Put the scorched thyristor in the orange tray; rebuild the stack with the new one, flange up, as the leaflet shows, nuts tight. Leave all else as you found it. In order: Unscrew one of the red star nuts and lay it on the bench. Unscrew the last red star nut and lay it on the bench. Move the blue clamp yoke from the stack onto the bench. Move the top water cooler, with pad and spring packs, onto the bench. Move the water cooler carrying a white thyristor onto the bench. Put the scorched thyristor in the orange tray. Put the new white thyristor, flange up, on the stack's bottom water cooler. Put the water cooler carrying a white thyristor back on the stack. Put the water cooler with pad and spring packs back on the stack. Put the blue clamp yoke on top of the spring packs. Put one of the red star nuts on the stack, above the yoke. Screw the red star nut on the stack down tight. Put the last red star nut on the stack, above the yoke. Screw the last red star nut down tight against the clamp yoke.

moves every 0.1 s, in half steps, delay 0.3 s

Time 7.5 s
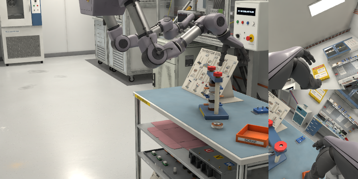C515 R613590699500600500593500538096t515488623i526605624m505606625r484606622l460602603e522575663 L606558839594534508468593480054t515488624i524419625m505418625r489460566l473462560e482578796

L480562509485498562500
L471558523484486561500
L463550533484476561500
L454540539486468555500
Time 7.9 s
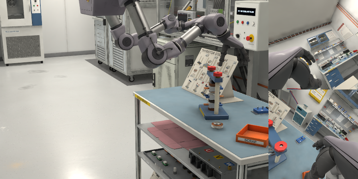C515 R613590699500600500593500538096t515488623i526605624m505606625r484606622l460602603e522575663 L606571834573568492432571482054t515488624i524419625m505418625r489460566l473462560e487575796

L449530542488460550500
L446520541490456545500
L444510540493454541500
L446500539497454535500
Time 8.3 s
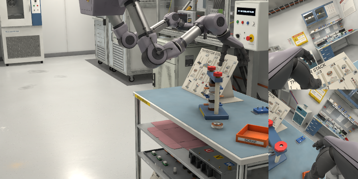C515 R613590699500600500593500538096t515488623i526605624m505606625r484606622l460602603e522575663 L598582841544590493415538464054t515487624i524419625m505418625r489460566l473462560e491574797

L447496534499456529500
L452492529500458522500
L460490523500464518500
L466490516501470515500
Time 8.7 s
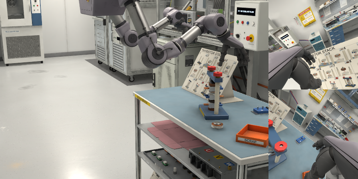C515 R613590699500600500593500538096t515488623i526605624m505606625r484606622l460602603e522575663 L583585851515599497428509431054t515487624i524419625m505418625r489460566l473462560e495571797

L473490513502476513500
L480492509502482508500
L487494506503488505500
hold
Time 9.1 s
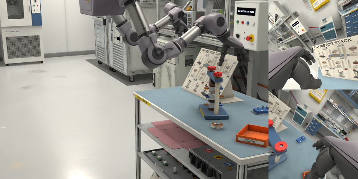C515 R613590699500600500593500538096t515488623i526605624m505606625r484606622l460602603e522575663 L574583855503600499447501415054t515487624i524419625m505418625r489460566l473462560e497570797

hold
L500502500
hold
hold
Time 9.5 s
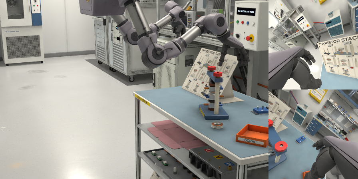C515 R613590699500600500593500538096t515488623i526605624m505606625r484606622l460602603e522575663 L572582856500600500454500411054t515487624i524419625m505418625r489460566l473462560e498569797

B500500497
B499501491
B497503482
B495504473
B494505464
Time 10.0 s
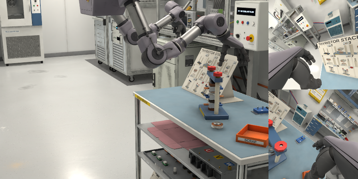C515 R613590697500600500593500537096t515488623i526605624m505606625r484606622l460602603e521575663 L573582855500600500452500412054t515487624i524419625m505418625r489460566l473462560e499569796

B493506456
B492507449
B492508443
B491509437
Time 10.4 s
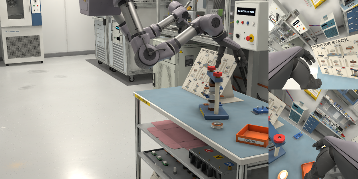C515 R606590686500600500596500529096t515488623i526605624m505606625r484606622l460602603e514575660 L580582847500600500445500416054t515487624i524419625m505418625r489460566l473462560e500569795

B490510430
B489510427
B488511422
B488512421
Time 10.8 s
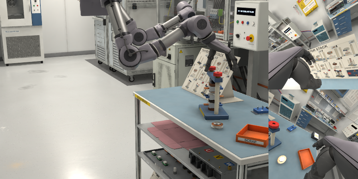C515 R590590663500600500599500511096t515488623i526605624m505606625r484606622l460602603e495575654 L593582826500600501431500427054t515487624i524419625m505418625r489460566l473462560e505569789

B488512419
B488512418
B488512418
B488512418
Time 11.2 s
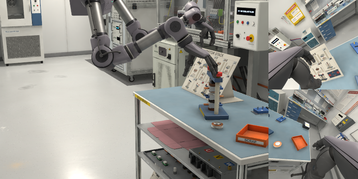C515 R559590635500600500599500484096t515488623i526605624m505606625r484606622l460602603e462575652 L604582792500600501414500448054t515487624i524419625m505418625r489460566l473462560e511569778

B488511421
L500498500498500499500 B489511421
B489511425
B490510430
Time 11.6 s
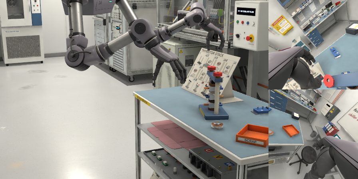C515 R525590618500600500592500461096t515488623i526605624m505606625r484606622l460602603e435575657 L607582759500600501405500470054t515487624i524419625m505418625r489460566l473462560e513569768

B491509438
B492508444
B492507449
B493506456
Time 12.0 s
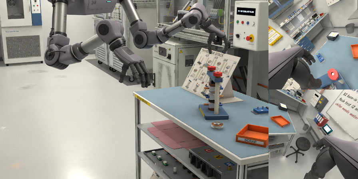C515 R493590610500600500582500443096t515488623i526605624m505606625r484606622l460602603e413575667 L603582731500600500400500491054t515487624i524419625m505418625r489460566l473462560e513569760

B494505464
L502500500 B496504472
B497502481
B499501490
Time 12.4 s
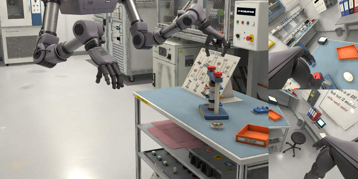C515 R472590608500600500573500432096t515488623i526605624m505606625r484606622l460602603e401575676 L597582713500600500400500505054t515487624i524419625m505418625r489460566l473462560e512569754

hold
hold
hold
hold
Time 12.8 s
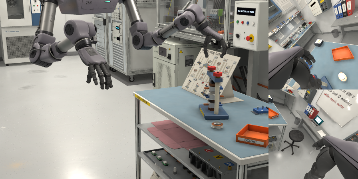C515 R466590608500600500571500429096t515488623i526605624m505606625r484606622l460602603e398575679 L595582708500600500400500508054t515487624i524419625m505418625r489460566l473462560e511569753

hold
E501500
E512499
E534499
E562498
E592496
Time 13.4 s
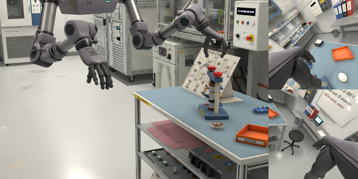C515 R466590608500600500571500429096t515488623i526605624m505606625r484606622l460602603e398575679 L595582708500600500400500508054t515487624i524419625m505418625r489460566l473462560e512569753

E619495
E641494
E658494
E668493
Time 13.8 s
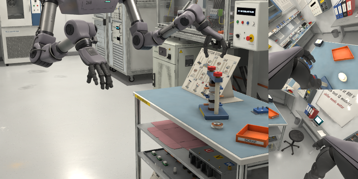C515 R466590608500600500571500429096t515488623i526605624m505606625r484606622l460602603e398575679 L595582708500600500400500508054t515487624i524419625m505418625r489460566l473462560e512569753

E672493
E668493
E657494
E639494
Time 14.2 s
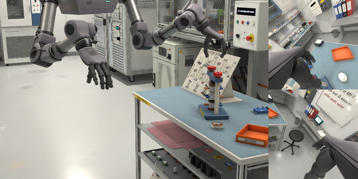C515 R466590608500600500571500429096t515488623i526605624m505606625r484606622l460602603e398575679 L595582708500600500400500508054t515487624i524419625m505418625r489460566l473462560e512569753

E616495
E588496
E557498
hold
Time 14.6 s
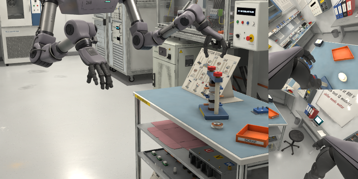C515 R466590608500600500571500429096t515488623i526605624m505606625r484606622l460602603e398575679 L595582708500600500400500508054t515487624i524419625m505418625r489460566l473462560e512569753

hold
hold
hold
hold
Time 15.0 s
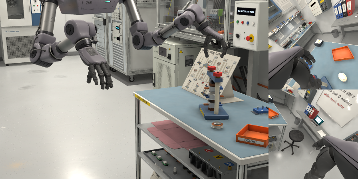C515 R466590608500600500571500429096t515488623i526605624m505606625r484606622l460602603e398575679 L595582708500600500400500508054t515487624i524419625m505418625r489460566l473462560e512569753

hold
L500502500500502500500
L502506507500510500500
L508514517500520500500
L515526531500538500500
L520538540500554500500
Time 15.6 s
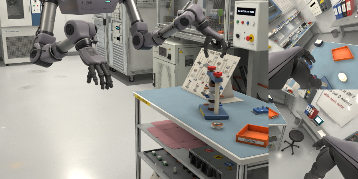C515 R466590608500600500571500429096t515488623i526605624m505606625r484606622l460602603e398575679 L595582709500600500401500511054t515487624i524419625m505418625r489460566l473462560e512570754

L524544550500564500500
L525548554500570500500
L525546554498570499500
L520542549498562501500
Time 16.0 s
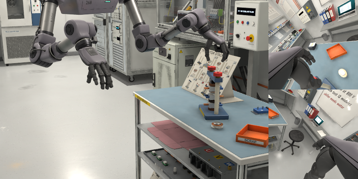C515 R466590608500600500571500429096t515488623i526605624m505606625r484606622l460602603e398575679 L599590717500600501411500545054t515487624i524419625m505418625r489460566l473462560e518575770

L516530535498546501500
L510520523498530501500
L506510510500514500500
L501502502500504500500
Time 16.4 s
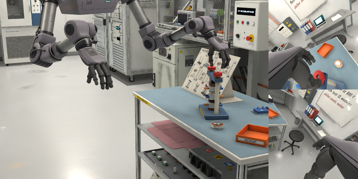C515 R466590608500600500571500429096t515488623i526605624m505606625r484606622l460602603e398575679 L604599726500600500439500580054t515487624i524419625m505418625r489460566l473462560e528574792

L500500500
hold
hold
hold
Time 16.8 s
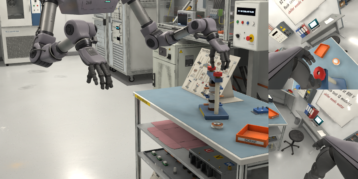C515 R466590608500600500571500429096t515488623i526605624m505606625r484606622l460602603e398575679 L604600728500600500445500583054t515487624i524419625m505418625r489460566l473462560e529573795

L500508500
L500518500
L498530499
L498536499
L498532501
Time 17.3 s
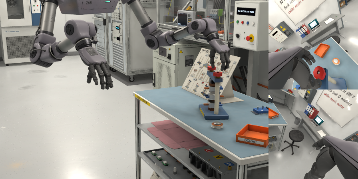C515 R466590608500600500571500429096t515488623i526605624m505606625r484606622l460602603e398575679 L604602728500600500445500583054t515487624i524419625m505418625r489460566l473462560e529574795

L500522500t500497500i500502500m500501500
L500512500t500494500i500505500m500505500
hold
Lt500496500i500505500m500505500
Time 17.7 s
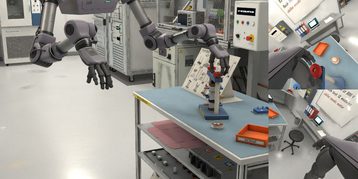C515 R466590608500600500571500429096t515488623i526605624m505606625r484606622l460602603e398575679 L604608728500600500445500583054t515487624i524419625m505418625r489460566l473462560e527575794

Lt500497500i500505500m500505500
Lt500497500i500505500m500505500
Lt500497500i500505500m500505500
Lt500497500i500505500m500505500
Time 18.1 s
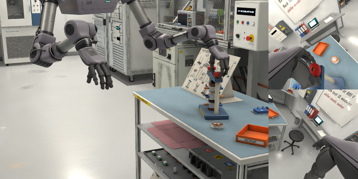C515 R466590608500600500571500429096t515488623i526605624m505606625r484606622l460602603e398575679 L604609728500600500445500583041t515481624i523426625m505425625r489460566l473462560e527575794

Lt500496500i500502500m500502500r500500499
Lt501484497i499507499m500507498r500500497l500500498
Lt502473492i499512496m500512495
Lt503469490i499515495m500514494r500500497l500500497
L500500500500498500500t503468489i499518495m500517494r500500497
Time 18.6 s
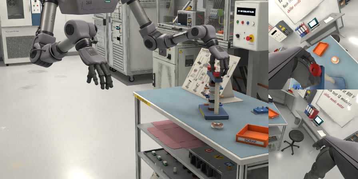C515 R466590608500600500571500429096t515488623i526605624m505606625r484606622l460602603e398575679 L604608728500600500445500583036t515479624i523429626m505428626r489460565l473462559e527575794

L501498498500484500500t504468489r500500497l500500498
L501498498500466500500t504467489i498519495m500517494r500500497l500500498
L502498501500444500500t505466488r500500497l500500498
L502498501500428500500l500500498
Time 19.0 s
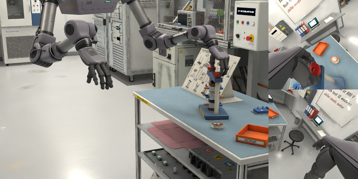C515 R466590608500600500571500429096t515488623i526605624m505606625r484606622l460602603e398575679 L604609728500600500443500582033t514477624i523429625m505429625r489460562l473462557e527575794

L500500500501422498500r500499497l500499498
L501500498501420498500l500499498
L502500499502420501500
L502498501502422501500r500499499l500499498
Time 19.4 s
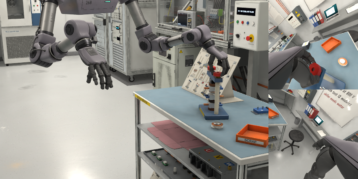C515 R466590608500600500571500429096t515488623i526605624m505606625r484606622l460602603e398575679 L604608728499600499413500550033t514477624i523430625m505429625r489460558l473462554e520577788

L502498501502434499500
L500498500501452498500
L500498500501474498500
hold
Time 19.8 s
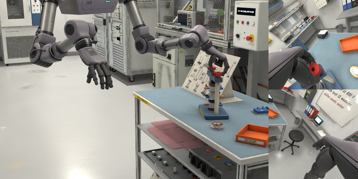C515 R466590608500600500571500429096t515488623i526605624m505606625r484606622l460602603e398575679 L604608728500600500400500491033t514478624i523430625m505430625r488458556l472461552e515577772

L502498501502498501500
hold
hold
hold
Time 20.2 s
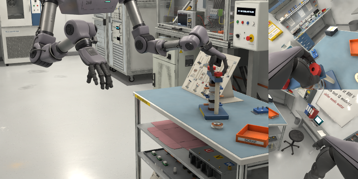C515 R466590608500600500571500429096t515488623i526605624m505606625r484606622l460602603e398575679 L604608728500600500402500479033t514477624i523430625m505429625r488458556l472461551e515576770

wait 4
Lt503482496i499509498m500509498
Lt499500500i500501500m500501500
L502498501t500501500i500499500m500499500
L502498501
Lt500499500i500499500m500499500
Lt500499500i500499500m500499500
Lt500503500i500495500m500495500
